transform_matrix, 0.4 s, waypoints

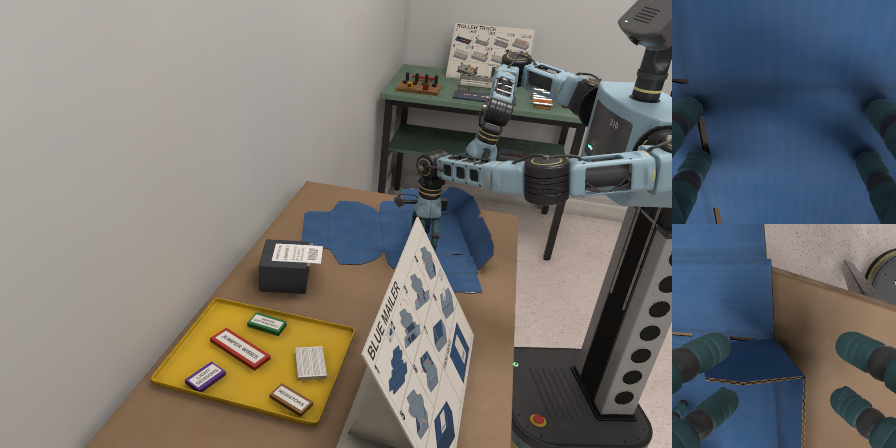R 384 -190 99, 21 0 -98, -98 2 -21, 54, tips 19 -36 118, 19 35 118, -19 35 118, -19 -35 118. L 541 13 16, 1 0 -100, 0 -100 0, 95, tips 18 56 132, 19 -55 131, -19 -55 131, -19 55 131. Base. Camera 816 1330 795, -2 -87 -49, -100 1 4
right matrix: -0.024 -0.978 0.209 0.384 -1.000 0.023 -0.004 -0.190 0.000 -0.209 -0.978 0.099; gripper: 0.054; thumb: 0.019 -0.036 0.118; index: 0.019 0.035 0.118; middle: -0.019 0.035 0.118; ring: -0.019 -0.035 0.118
left matrix: 1.000 0.000 0.007 0.541 0.000 -1.000 -0.001 0.013 0.007 0.001 -1.000 0.016; gripper: 0.095; thumb: 0.018 0.056 0.132; index: 0.019 -0.055 0.131; middle: -0.019 -0.055 0.131; ring: -0.019 0.055 0.131
base: 0.000 0.000 0.000

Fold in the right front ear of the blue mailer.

right matrix: -0.253 -0.960 0.123 0.418 -0.964 0.261 0.053 -0.195 -0.083 -0.105 -0.991 0.088; gripper: 0.042; thumb: 0.019 -0.030 0.115; index: 0.019 0.028 0.115; middle: -0.019 0.029 0.115; ring: -0.019 -0.029 0.115
left matrix: 1.000 0.000 0.004 0.541 0.000 -1.000 -0.001 0.014 0.004 0.001 -1.000 0.004; gripper: 0.096; thumb: 0.018 0.057 0.131; index: 0.019 -0.056 0.132; middle: -0.019 -0.056 0.131; ring: -0.019 0.056 0.131
